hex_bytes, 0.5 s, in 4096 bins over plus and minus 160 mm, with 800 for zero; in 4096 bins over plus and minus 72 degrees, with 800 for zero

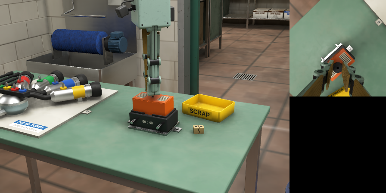R 8 300 898, 0 100 0, -18 0 98, 25. Camera 424, -1 35 94, 100 4 0

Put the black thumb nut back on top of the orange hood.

8027FB830800800800FFF
